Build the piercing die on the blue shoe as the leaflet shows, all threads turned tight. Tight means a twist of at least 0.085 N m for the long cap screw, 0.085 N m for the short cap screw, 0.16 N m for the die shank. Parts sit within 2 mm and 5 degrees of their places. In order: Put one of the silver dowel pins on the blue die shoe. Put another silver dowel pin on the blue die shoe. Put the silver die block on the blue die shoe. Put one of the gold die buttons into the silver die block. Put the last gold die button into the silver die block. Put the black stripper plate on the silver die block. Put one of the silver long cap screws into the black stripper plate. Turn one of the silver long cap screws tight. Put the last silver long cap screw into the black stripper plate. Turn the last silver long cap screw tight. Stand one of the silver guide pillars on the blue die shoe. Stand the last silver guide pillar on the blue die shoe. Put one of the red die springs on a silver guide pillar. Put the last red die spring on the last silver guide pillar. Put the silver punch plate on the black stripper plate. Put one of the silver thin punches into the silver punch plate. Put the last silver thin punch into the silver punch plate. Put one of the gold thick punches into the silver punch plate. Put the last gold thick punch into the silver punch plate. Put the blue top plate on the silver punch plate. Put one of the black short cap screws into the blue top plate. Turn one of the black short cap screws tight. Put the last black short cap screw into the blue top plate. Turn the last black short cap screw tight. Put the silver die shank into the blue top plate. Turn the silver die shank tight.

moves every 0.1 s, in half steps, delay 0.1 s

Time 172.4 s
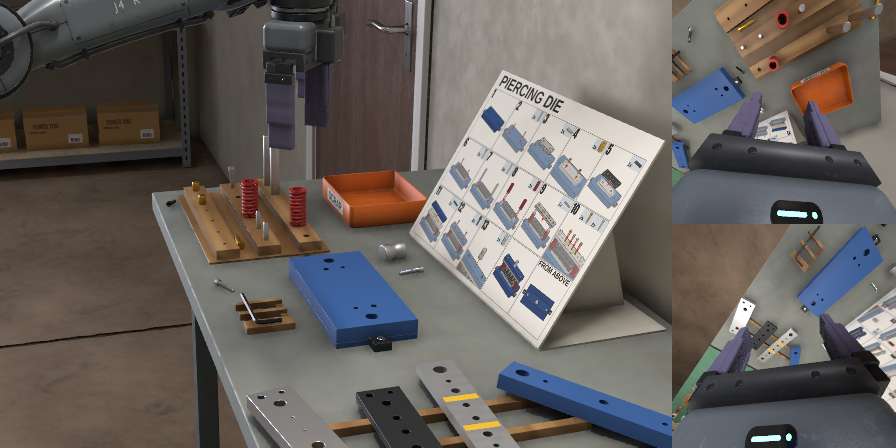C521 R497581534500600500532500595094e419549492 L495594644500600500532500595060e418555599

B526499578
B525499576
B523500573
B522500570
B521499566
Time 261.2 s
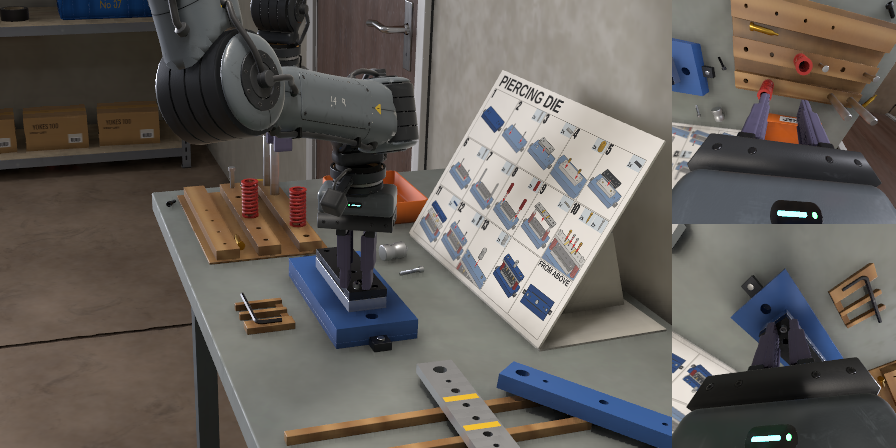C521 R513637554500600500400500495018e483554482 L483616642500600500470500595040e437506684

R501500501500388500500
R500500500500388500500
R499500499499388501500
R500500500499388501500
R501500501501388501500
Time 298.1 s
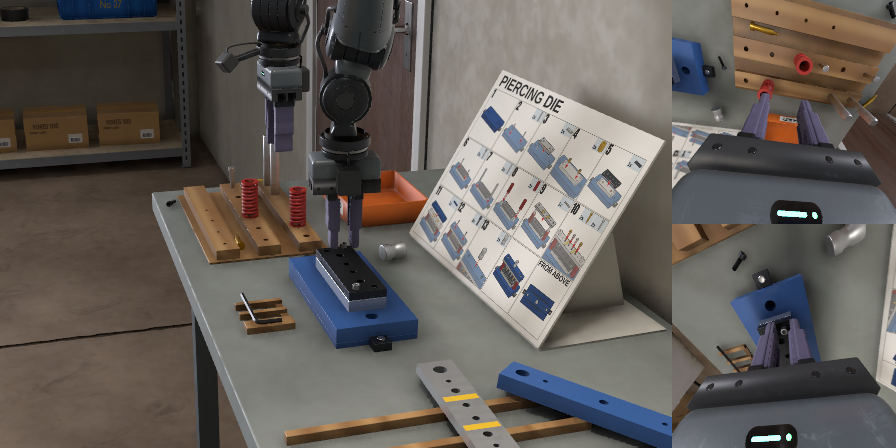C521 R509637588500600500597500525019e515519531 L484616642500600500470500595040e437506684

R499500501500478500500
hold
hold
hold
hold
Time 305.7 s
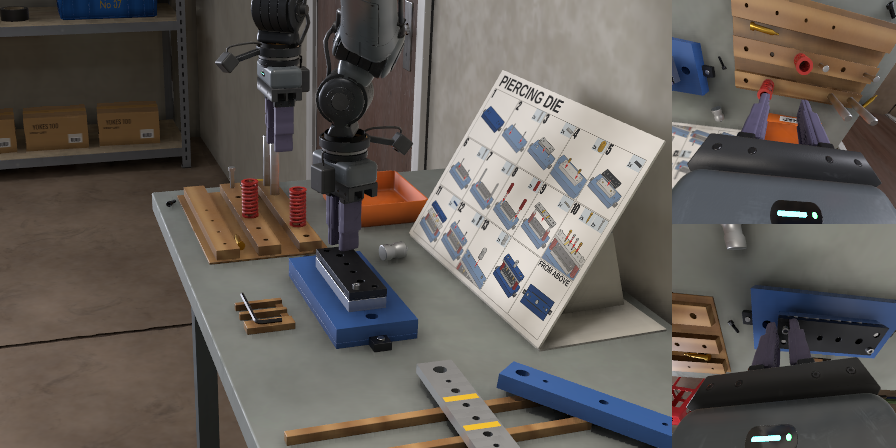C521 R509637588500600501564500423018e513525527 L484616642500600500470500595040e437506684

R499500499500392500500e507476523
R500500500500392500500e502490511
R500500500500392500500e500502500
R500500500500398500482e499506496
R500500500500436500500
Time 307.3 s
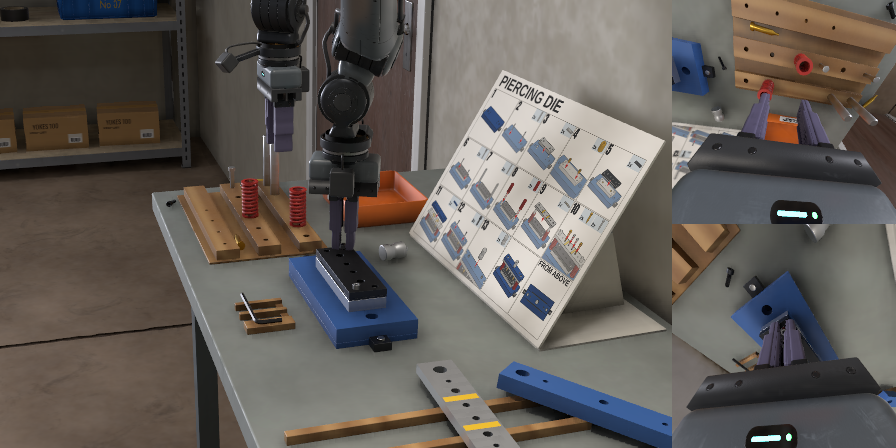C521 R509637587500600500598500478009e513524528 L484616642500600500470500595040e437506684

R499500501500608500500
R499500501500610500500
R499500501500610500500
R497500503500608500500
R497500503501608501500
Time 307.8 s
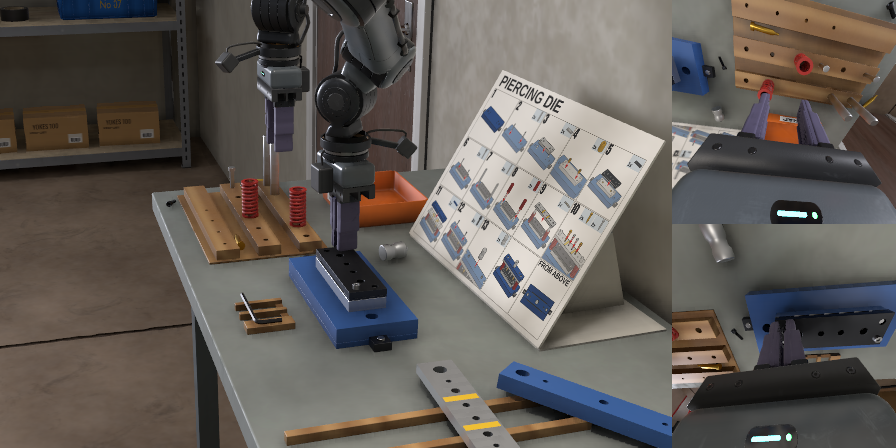C521 R509637587500600500531499405009e509533522 L484616642500600500470500595040e437506684

R497500503503608500500
R497500503500608500500
R498500504500610500500e463534483
R497500506501610501500
R497500506503608500500
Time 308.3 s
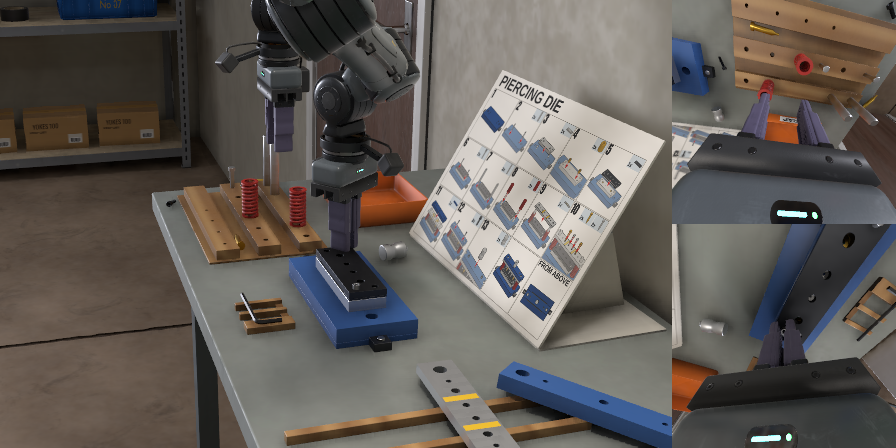C521 R509637587500600499434500425009e501541516 L484616642500600500470500595040e437506684

R497500506503608500500
R500500506503608500500
R500500506500608500500
R500500506500610500500
R500500506501610499500
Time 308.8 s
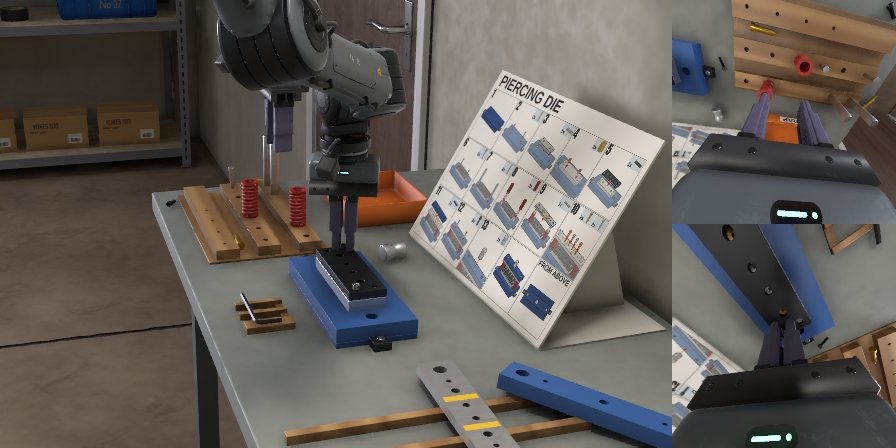C521 R509637587500600499402500519009e489549512 L483616642500600500470500595040e437506684

R500500506501608499500
R501500504501610499500
R503502506501610499500
R501502504501608499500
R503502503501608499500
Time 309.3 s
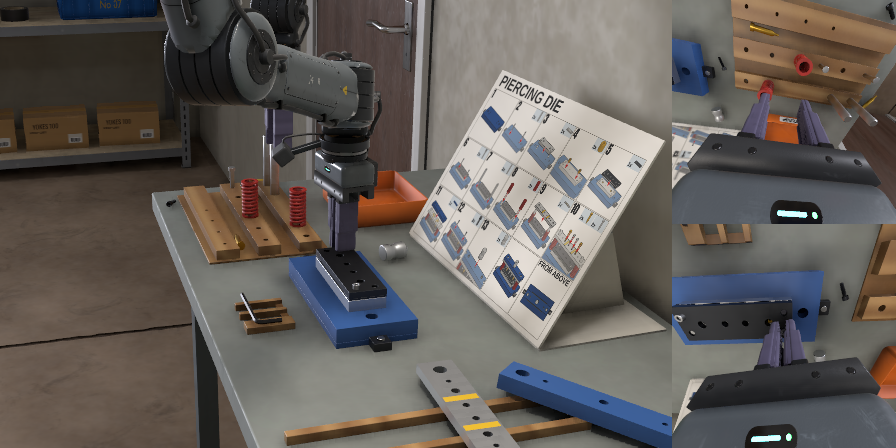C521 R508637587500600499466501594009e476554510 L483616642500600500470500595040e437506684

R503502503501610499500
R503502503501610499500
R503502503501610499500
R503502500501608499500e484498506
R503502500501608499500e497500500
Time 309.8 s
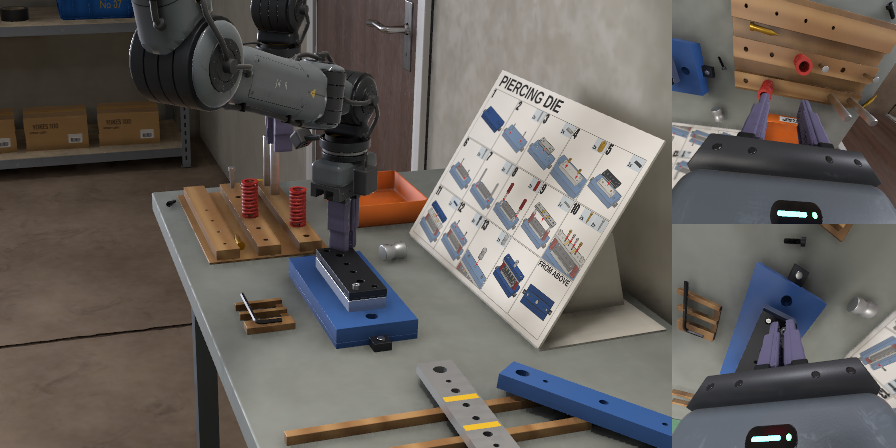C521 R508637588499600500564501577009e467555512 L483616642500600500470500595040e437506684

R503502500501610499500e501500499
R501502499499610499500e500500500
R501502499499608499500e499500501
R500502500499602499510e499500501
R500502500500564500500
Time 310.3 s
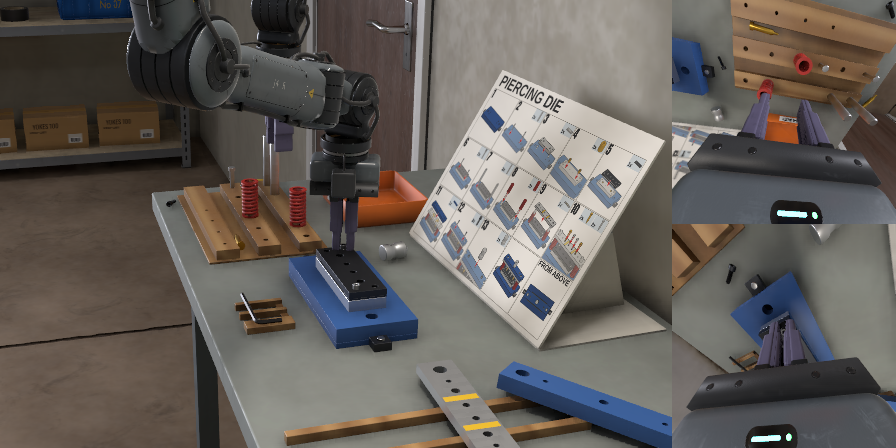C521 R509637588500600500599501484009e466555513 L484616642500600500470500595040e437506684

hold
hold
hold
hold
R501498501500492497500
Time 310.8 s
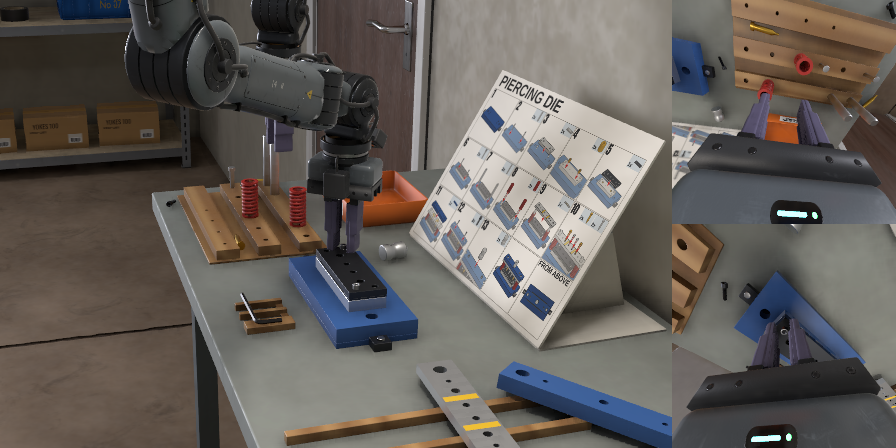C521 R509638587499600500594501466019e466555513 L484616642500600500470500595040e437506684

R500498500500454500500
R500498500500412500500e509500495
R501498501500394500500
R499500501500392500500
R501500499500390500500
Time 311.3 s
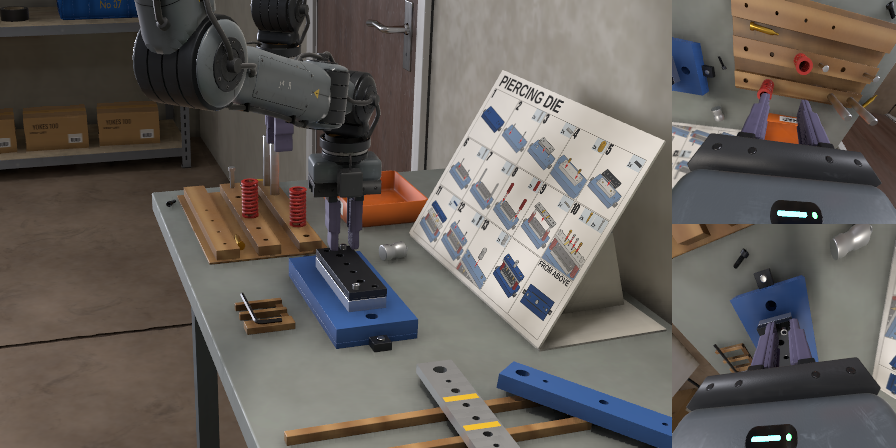C521 R509637588500600500595500531019e468555512 L483616642500600500470500595040e437506684

R500498500501390501500
R500500500501392501500e538494497
R500500500500392500500
R501498501500392500500
R500500500499392501500
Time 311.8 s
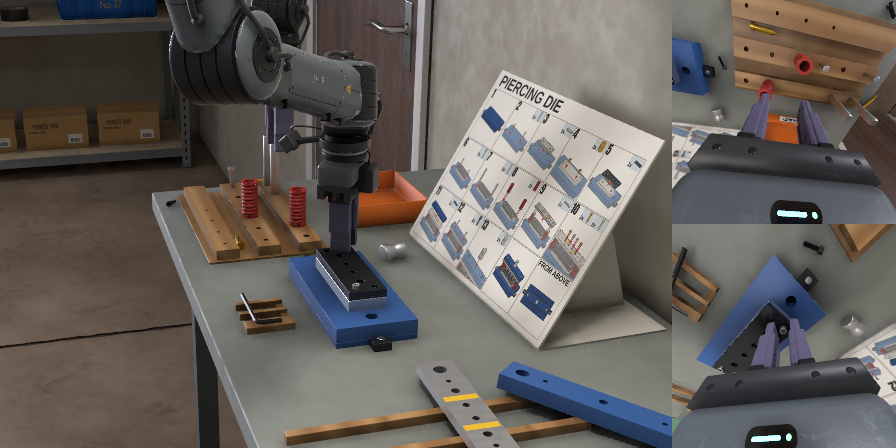C521 R509637588501600500521500598019e477554510 L484616642500600500470500595040e437506684

R500500500499392501500e549480512
R500500500501392501500
R501498501501392501500
R500500500499392501500
R500500500499392501500
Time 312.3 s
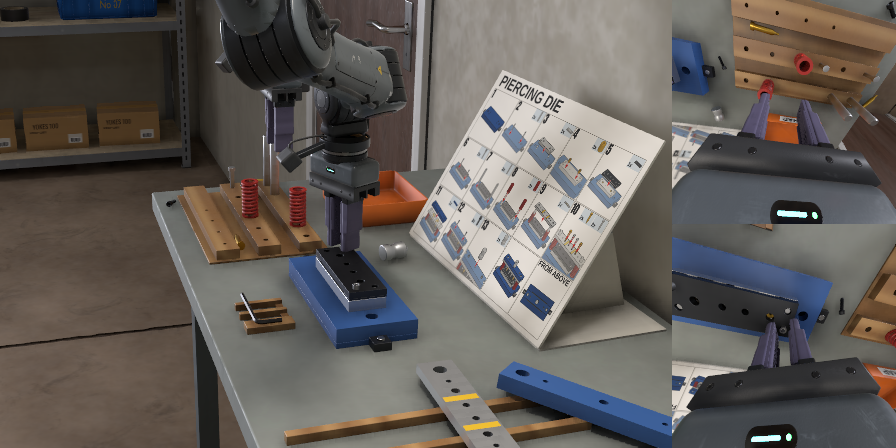C521 R509637588500600500426500568019e490549512 L484616642500600500470500595040e437506684

R499498501500392500500
R500500500500394500500
R500500500499392501500e542466522
R501498501499392501500
R501498501500392500500
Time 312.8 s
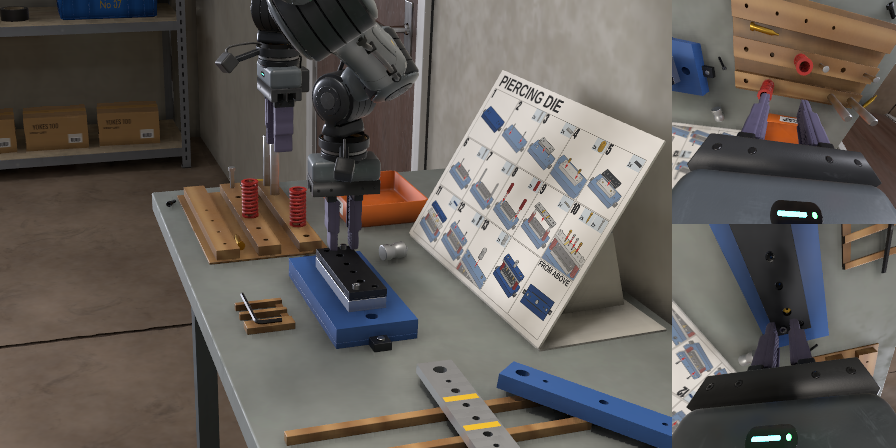C521 R509637588500600500404500471019e501541517 L484616642500600500470500595040e437506684

R497500500500392500500
R499500501500392500500
R500500503500392500500
R500500500500392500500
R500500500500390500500
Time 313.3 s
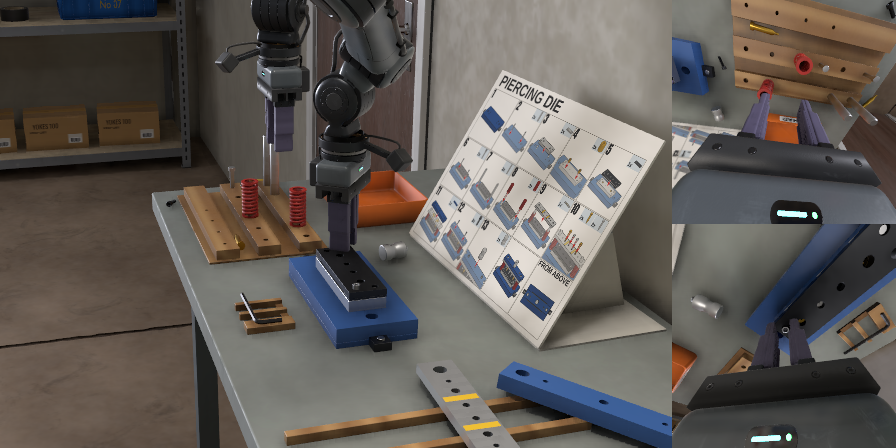C521 R509637588501600500475500403019e509533521 L484616642500600500470500595040e437506684

R500498500499390501500
R500498500499392501500
R500500500500392500500
R500500500500392500500
R499500501501392501500
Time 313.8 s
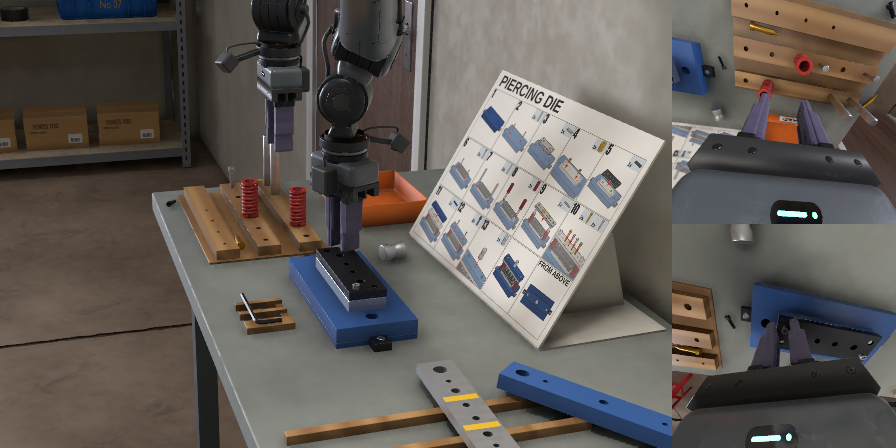C521 R509637587501600500571500430019e513525527 L484616642500600500470500595040e437506684

R501500501501392501500
R501500499500390500500e502486511
R500500500500390500500e499500501
R499502499500400500481e497504497
R500500500500438500500
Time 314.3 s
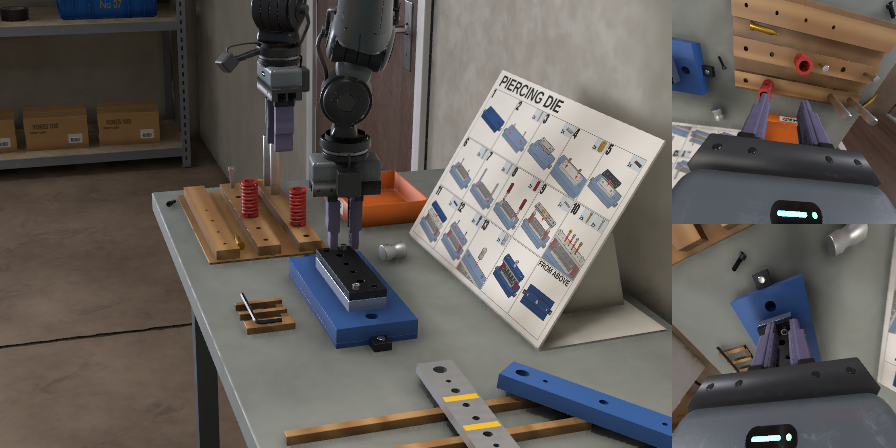C521 R509637588500600500597500525019e515520531 L484616642500600500470500595040e437506684

R500500500500478500500
hold
hold
hold
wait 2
R501500501500546500500
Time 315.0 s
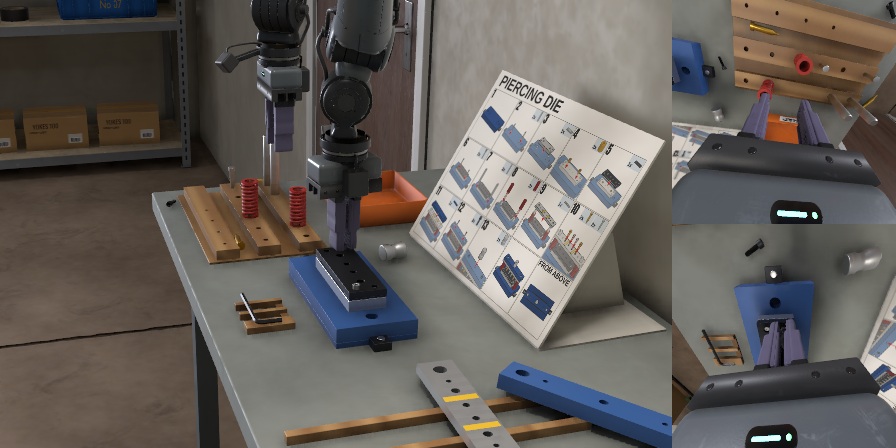C521 R509637587500600500591500542009e515519531 L484616642500600500470500595040e437506684

R501500501500592500500
R501500501500608500500
R500500500500610500500
R499500501500610500500
R499500501500608500500
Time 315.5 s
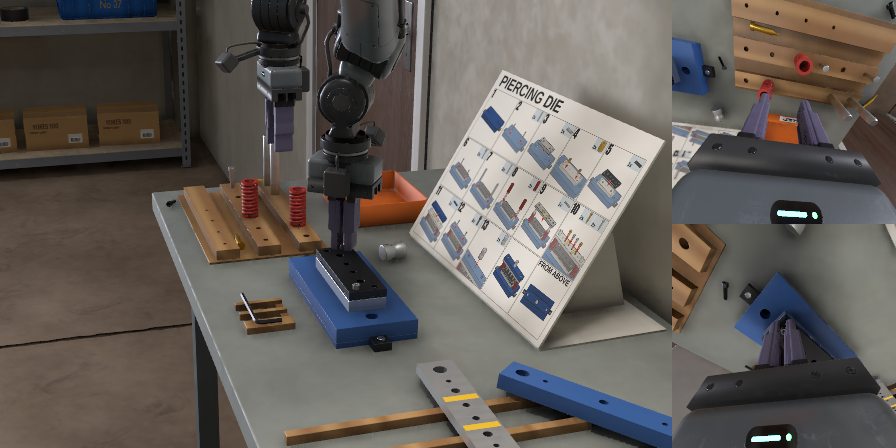C521 R509637587500600500591500458009e513526526 L484616642500600500470500595040e437506684

R499500501500608500500
R499500501500608500500
R497500503500608500500
R497500503501610501500
R497500503501610501500
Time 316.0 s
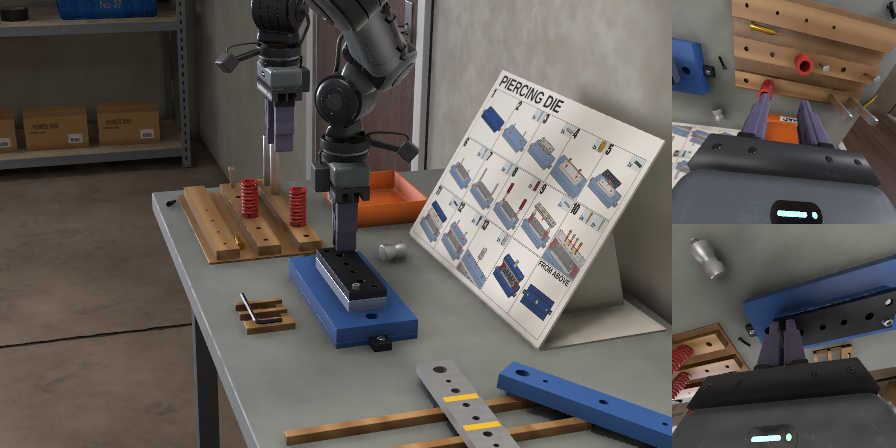C521 R509638587501600500511499401009e508534521 L484616642500600500470500595040e437506684

R497500503500608500500
R497500506500608500500e465534480
R497500506503608500500
R497500506503610500500
R497500506503608500500
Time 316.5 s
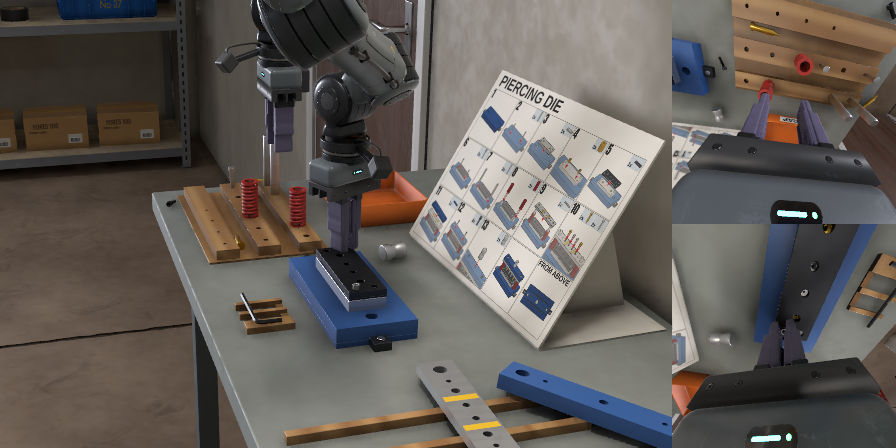C521 R509638587501600499420500440009e499543515 L484616642500600500470500595040e437506684

R498500507501608501500
R500500506501608501500
R500502506501610499500
R500502506501610499500
R500502506501608499500
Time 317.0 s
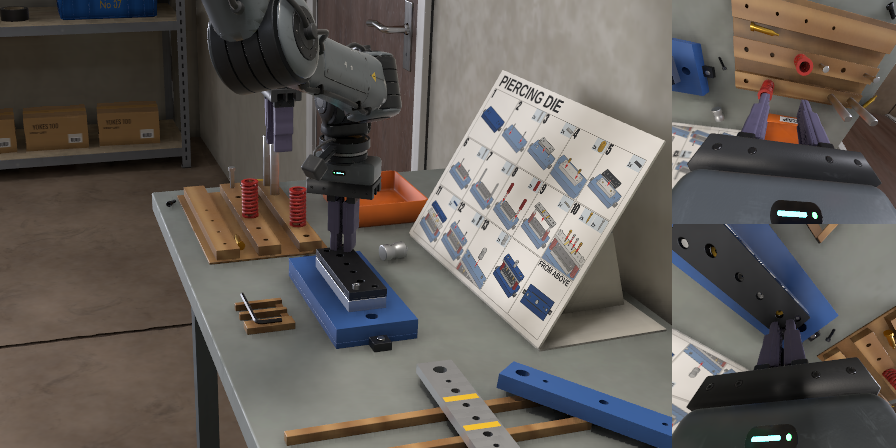C521 R509638587500600499408501539009e487550511 L483616642500600500470500595040e437506684

R503502506501608499500
R503502506503610500500
R503502506503610500500
R503502503501608499500
R503502503501610499500
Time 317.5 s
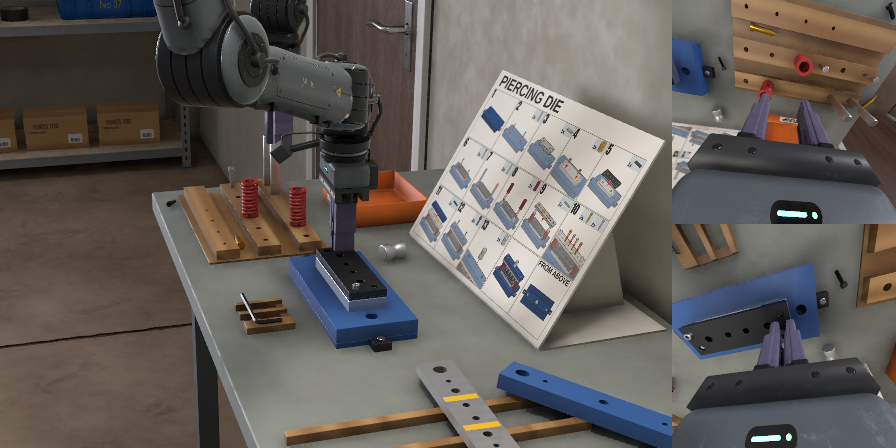C521 R508638587499600499497501600009e472555510 L483616642500600500470500595040e437506684

R503502503501610499500
R503502503501610499500
R503502500501608499500e486498508
R503502500501608499500e499498501
R503502500500608500500e499500501
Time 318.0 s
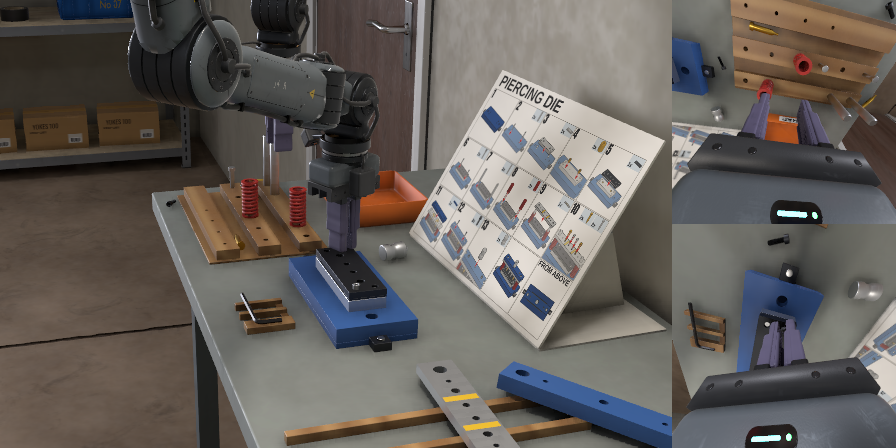C521 R509638588499600500578500562009e467555512 L484616642500600500470500595040e437506684

R501502499499610499500e499502501
R501500499499610499500e500500500
R500500500499602499500e501500499
R500500500500562500500
R499500499500522500500
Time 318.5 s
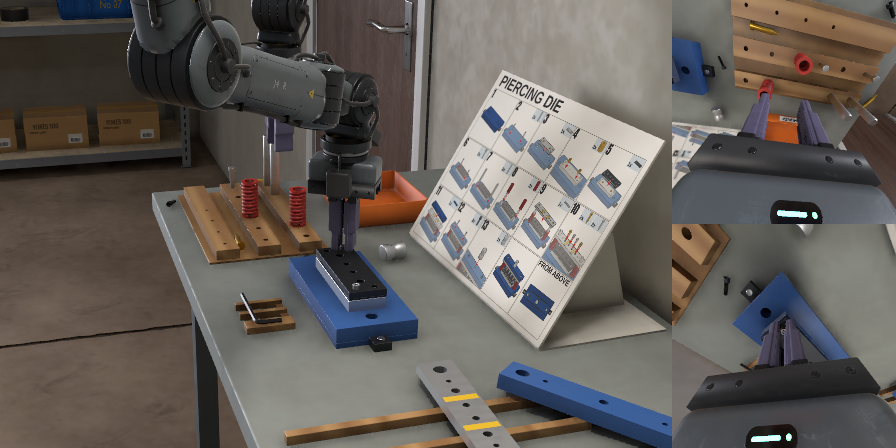C521 R509638588500600500595500470009e466555513 L484616642500600500470500595040e437506684

hold
hold
R499500499499500499510
R499500499499498499509
R499500499500498500500
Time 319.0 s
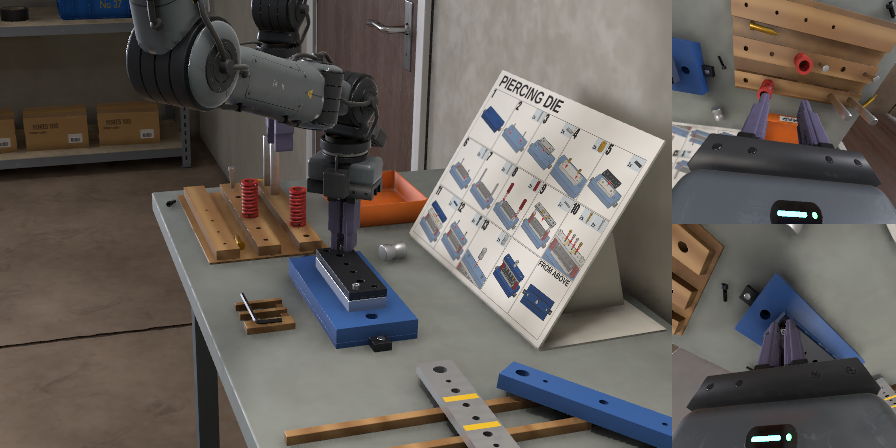C521 R509638588500600500594500466009e466555513 L484616642500600500470500595040e437506684

hold
hold
hold
R501492501500500500514 L502504493500498500497
R503478497500498500500 L504514478500492500500
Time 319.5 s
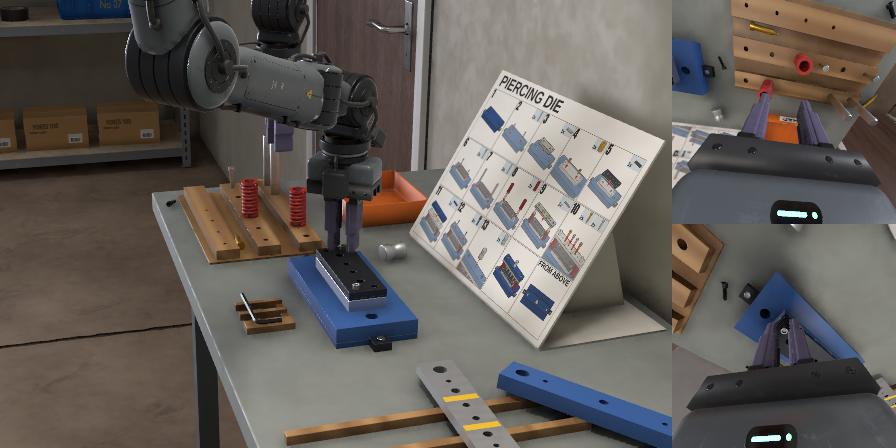C521 R509638587500600500594500466018e466555512 L484616642500600500470500595040e437506684

R509474478500496500522 L508526458500486500500
R519482450500492500500e483508467 L511536441500480500500
R527494423500486500518e478510455 L516544426500476500500
R534498407500482500500 L518552416500472500500
R540498396499480499511 L518554413500470500500
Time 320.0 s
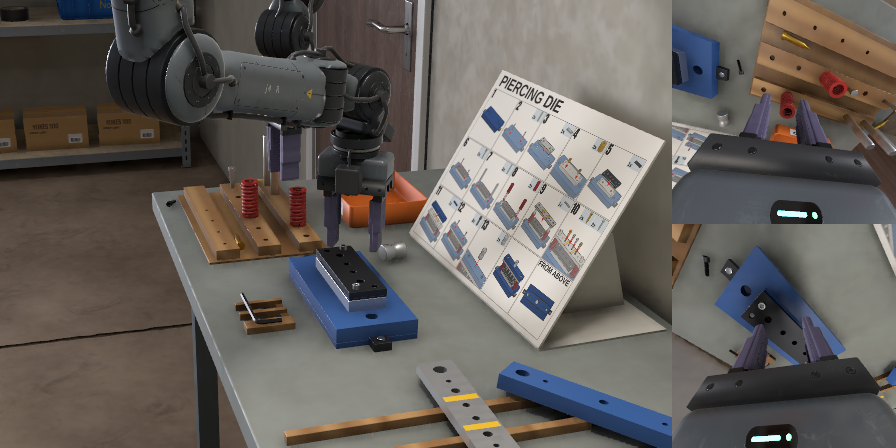C521 R513633575500600501597501474050e462557505 L486626627500600500453500589037e444515678

R540498393499480499500 L515550419501472499500
R537500395500482500500 L511542433501476499500e529544449
R537500395500482500500 L509534445500482500500e526532457
R540498396500480500500 L509524459500486500500
R540498396499480501500 L507516472500490500500
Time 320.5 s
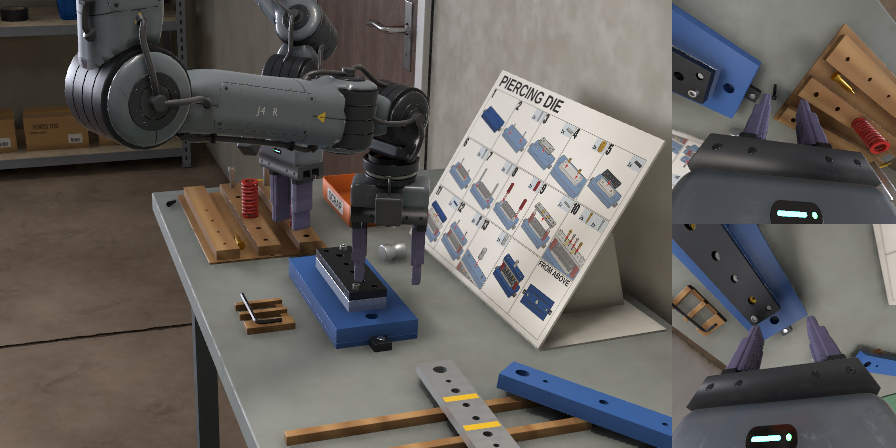C521 R524632546500600501600500492061e456559490 L490638608500600500435500576037e453529663

R538498397499482501500 L503510486
R540498396500482500500 L502504496500498500500
R540498396499480499500
R538498397499480499500
R537498401500482500500
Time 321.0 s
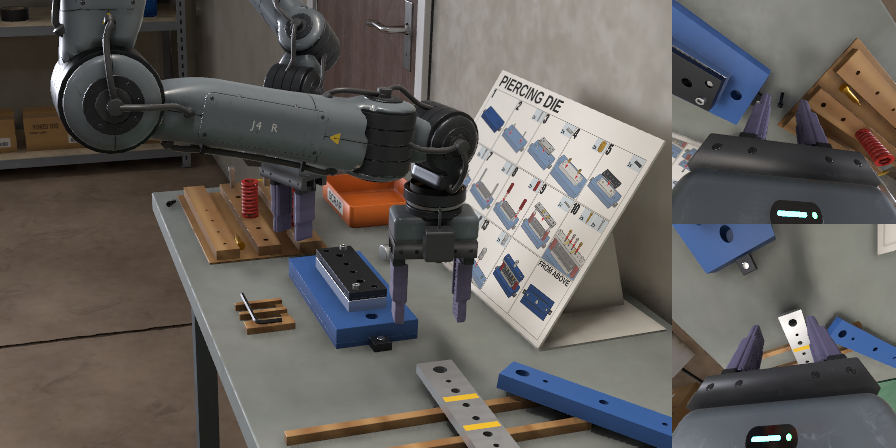C521 R534632517500600500599500511061e451558486 L490639605500600500432500573037e454531660

R534498409500484500500
R529498422500486500500
R524500437500488500500e522500491
R518500454499492499500
R513498467499496499500
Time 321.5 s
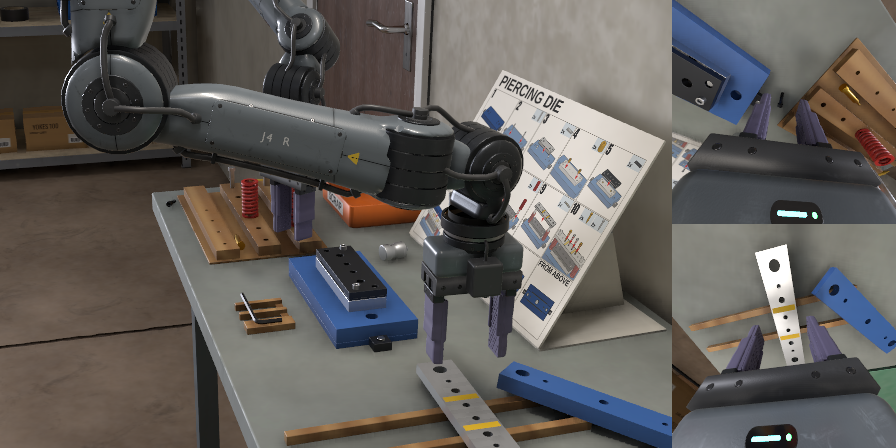C521 R542632495500600501597500525061e455558486 L490639605500600500432500573037e454531660

R505500482500498500500
R503500494
hold
hold
hold
L500500500500500500478
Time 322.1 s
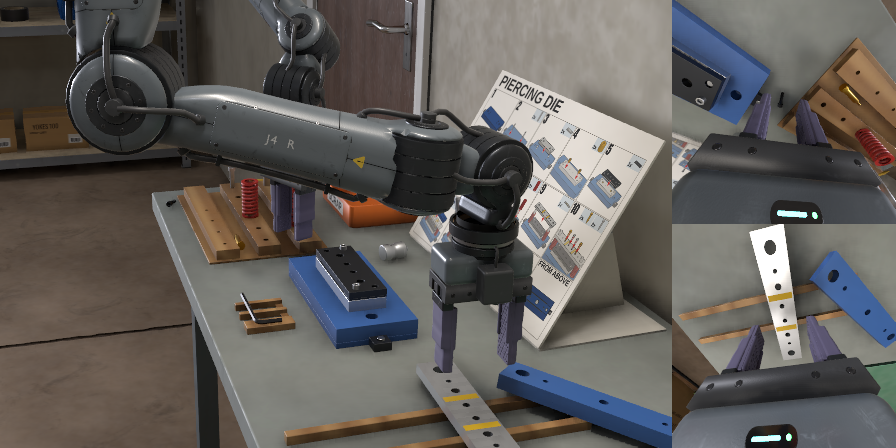C521 R544631492501600500596499526061e456558485 L490639605500600500432500573037e454531660

hold
hold
hold
hold
hold
L501508499
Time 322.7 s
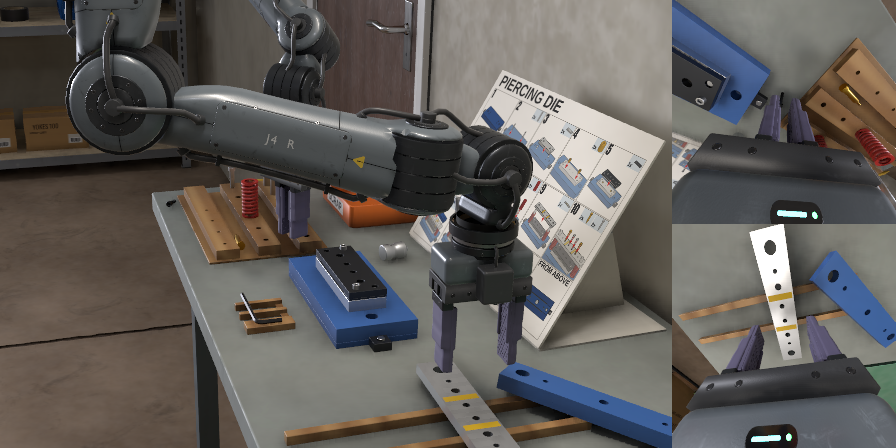C521 R544631492501600500596499526061e456558485 L490639605500600500432500573015e454531660

L503520500
L503532500500502500500
L503536500
L501536499
L501532499
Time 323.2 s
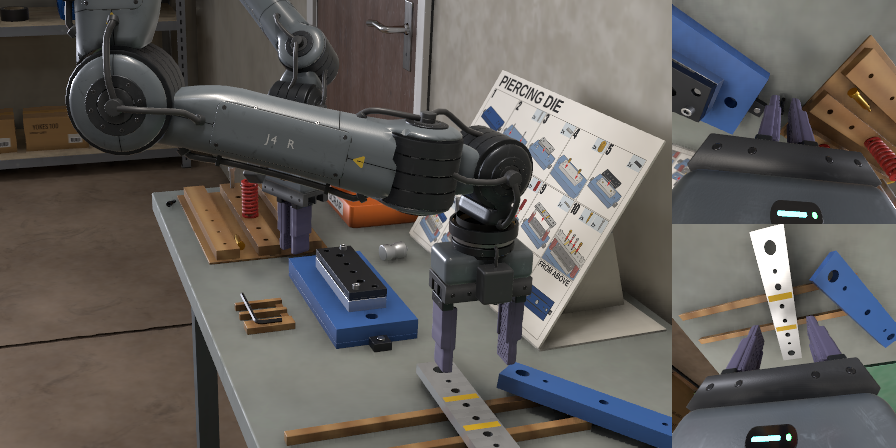C521 R544631492501600500596499526061e456558485 L491646605500600500432500574015e454534657

L500526500
L499518501
L500510500
hold
hold
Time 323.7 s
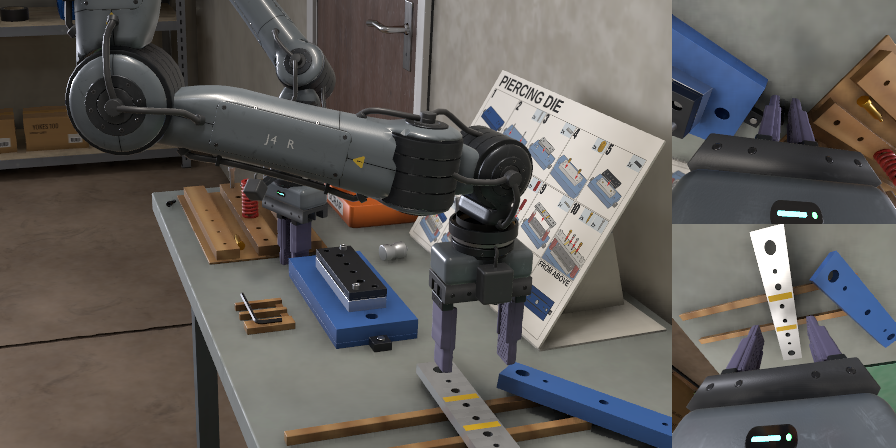C521 R544631492501600500596499526061e456558485 L491652605500600500432500574015e454536654

L501500501500500500485
hold
hold
hold
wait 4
L497486500500502500500
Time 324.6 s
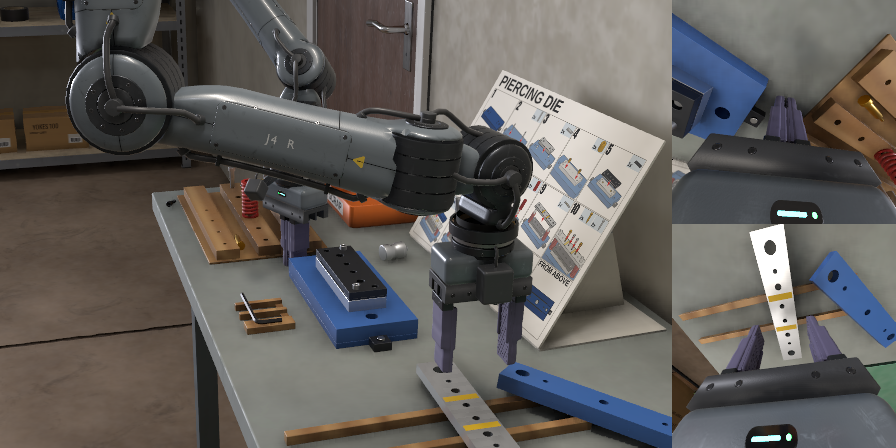C521 R544631492501600500596499526061e456558485 L491652605500600500433500574003e454536654

L492476497500508500500e502486517
L478484493500526500500e505486514
L465498489500544500500e504490510
L460506485500548500500e503494506
L465508489500542500500e503496503
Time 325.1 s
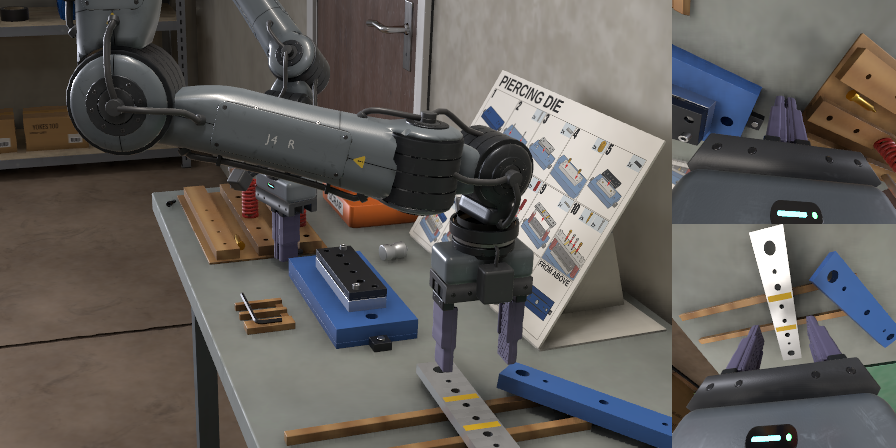C521 R544631492501600500596499526061e456558485 L487649604500600500448500585003e455534656

R500500500 L475510493500530500500
L487508495500516500500
L494508497499506501500
L499508499500502500500
hold
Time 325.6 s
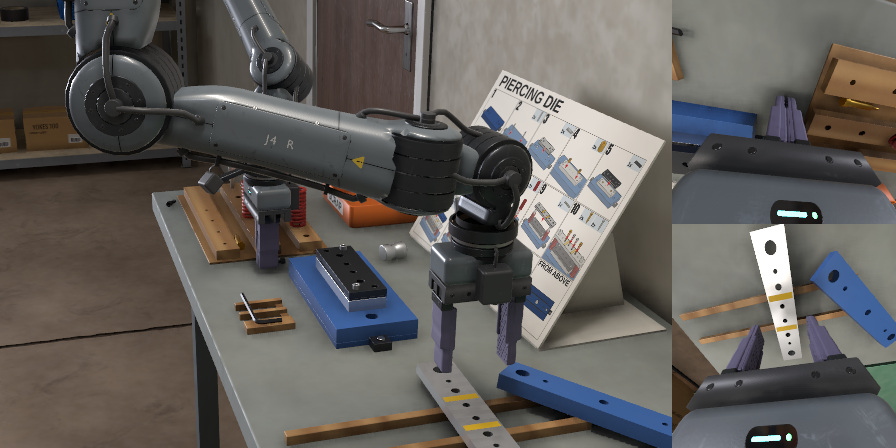C521 R543631492501600500596499526061e456559485 L481651602500600500469500595003e455534656

hold
hold
L500500503500500500513
hold
L500500500
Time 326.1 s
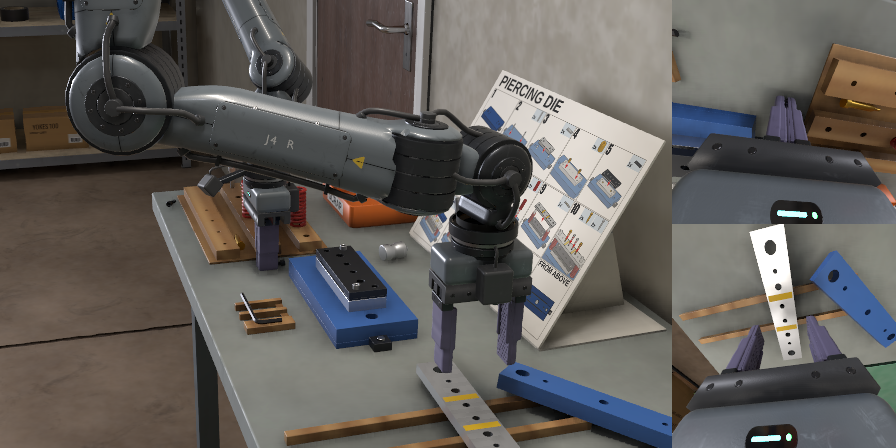C521 R543631492501600500596499526061e456559485 L481652602500600500470500595003e455534656

hold
L500498500
L500480500
L500460503500500500505
L501444510
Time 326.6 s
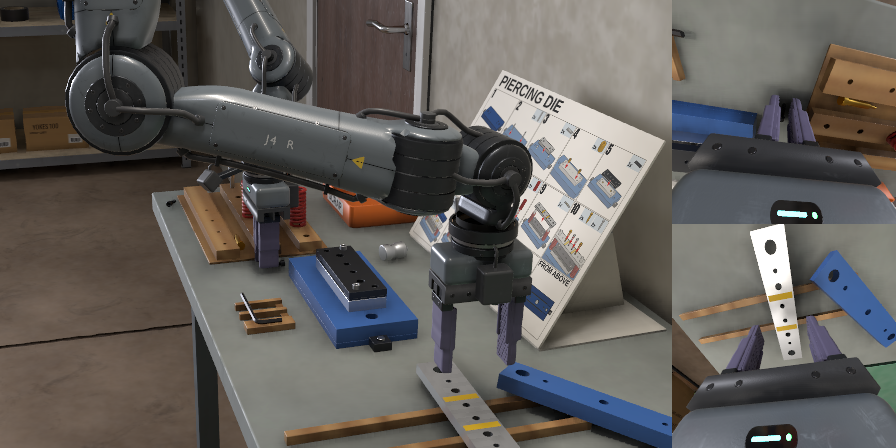C521 R543631492501600500596499526061e456559485 L481649602500600500470500595021e455533657

L499436525500500500506e494464541
L498440557e485452555
L498452589499500501505e469446564
L495462607e456442565
L495466613e454442559
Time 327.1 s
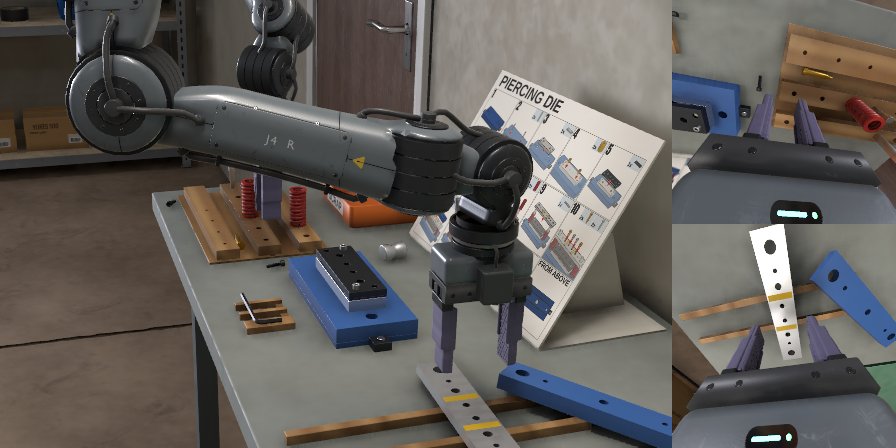C521 R543631492501600501596499526061e456558485 L480633620500600500470500595032e448519673

L497468612e451442553
L495468613e450444546
L495468613
L497470612
L497470606
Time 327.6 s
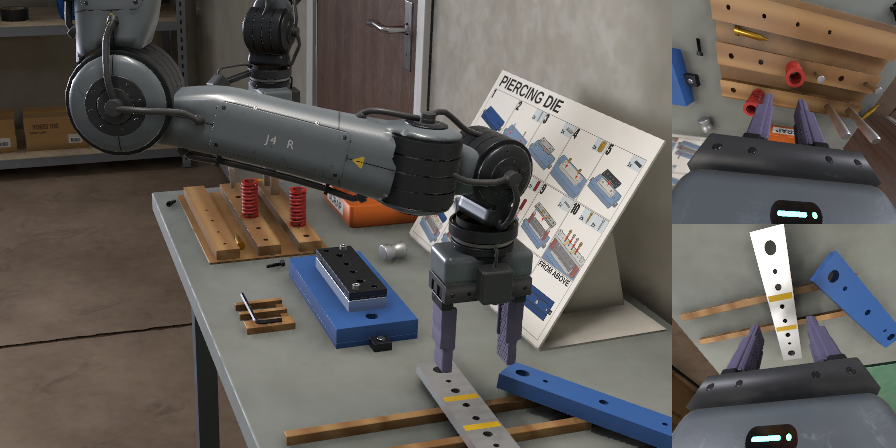C521 R543631492501600501596499526061e456559485 L480625648500600499470501595032e437507684

L496472596
L497478579
L497482562
L499488544
L499492528
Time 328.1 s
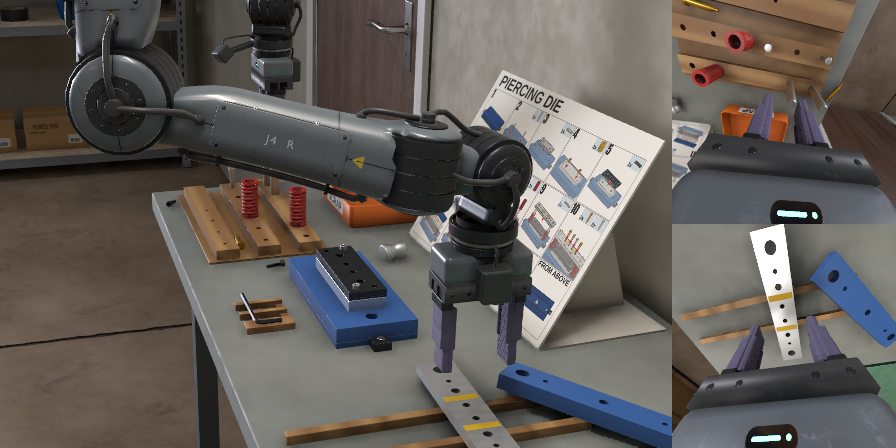C521 R543631492501600501596499526061e456559485 L479618670500600499470501595032e428498689

L499496514
hold
hold
hold
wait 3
L501514499
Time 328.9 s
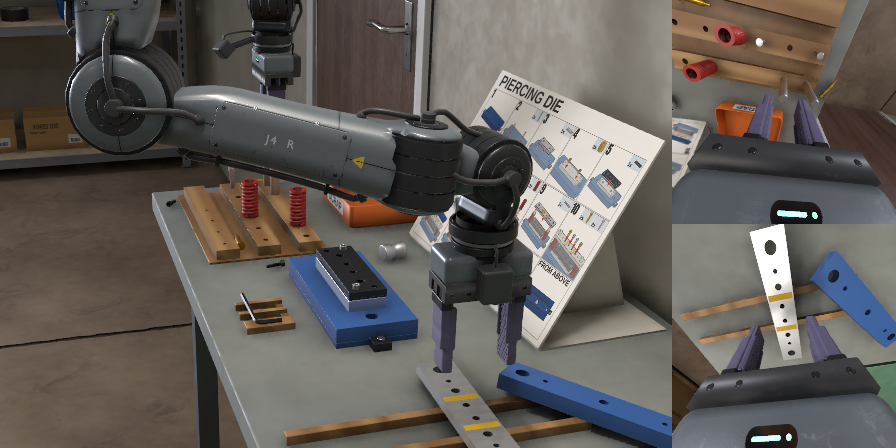C521 R543631492501600500596499526061e456559485 L479617673500600500470500595032e427497689

L501528499e517510495
L501536499
L501536499
L499536499
L500532500
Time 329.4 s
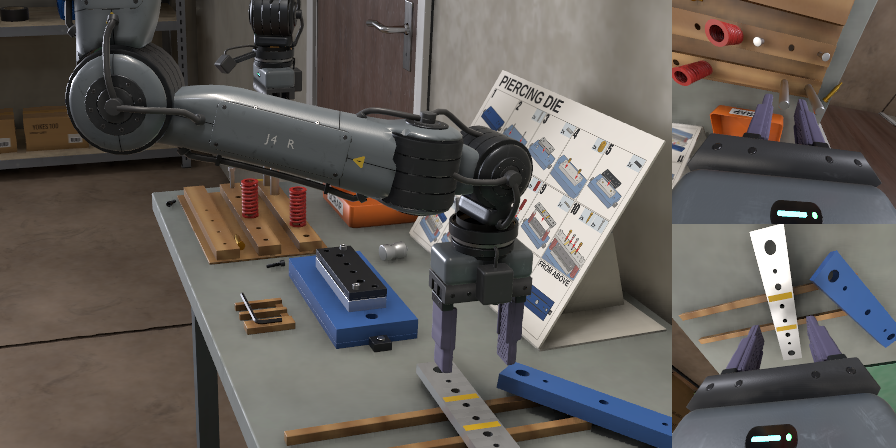C521 R544631492501600500596499526061e456558485 L479624673500600499470500595032e430500688

L501522501
L500514500
hold
hold
L500500500501500499468
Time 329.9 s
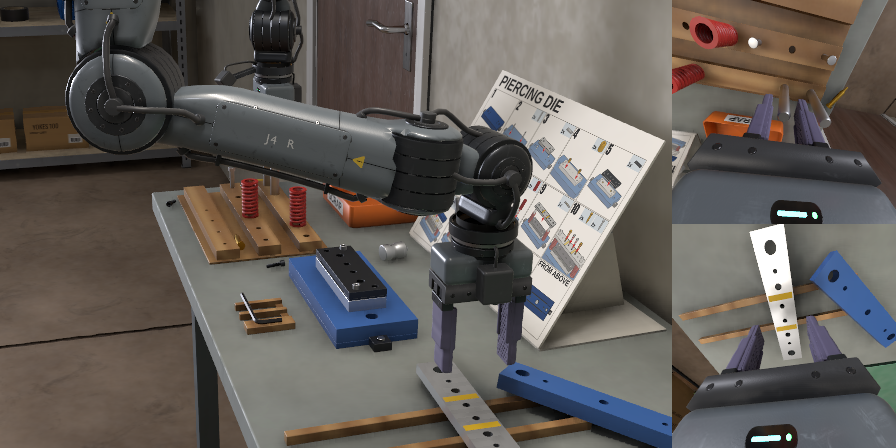C521 R543631492501600500596499526061e456558485 L479630672500600499470501595032e432504686

hold
hold
hold
hold
hold
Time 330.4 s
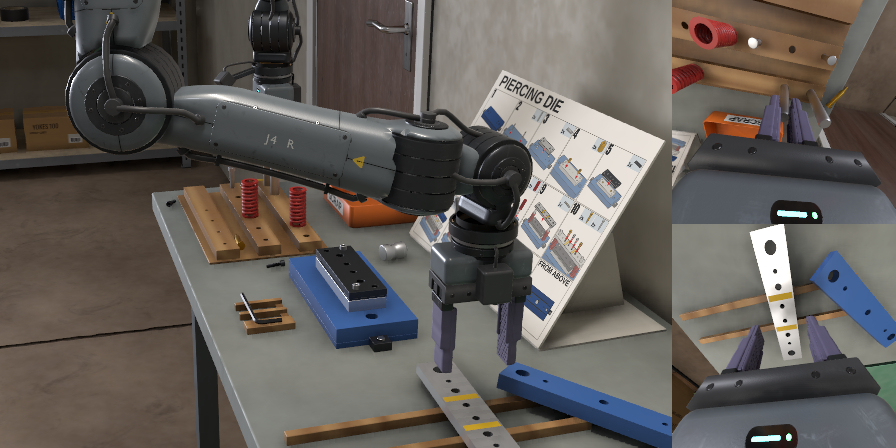C521 R543631492501600500596499526061e456558485 L479630672501600500470500595015e432504686

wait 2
L500478500
L500456500
L503434497
L505424487
L513428464
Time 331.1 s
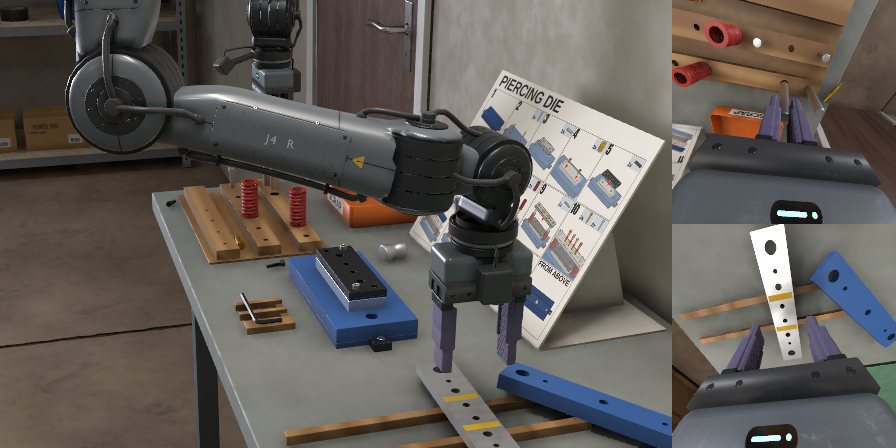C521 R543631492501600500596499526061e456558485 L479622672501600500470500595015e429499688

L521444437e514484503
L529466411
L536484394
L536492386
L538492384
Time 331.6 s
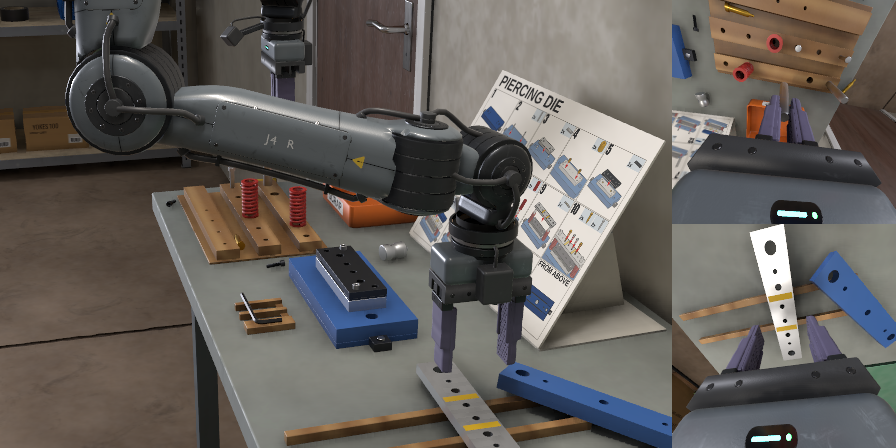C521 R543631492501600500596499526061e456558485 L485609653501600500470500595015e434497688

L538492384e584532464
L538492384e590530456
L539492386e587532447
L536492386e586532437
L536492386e585530430
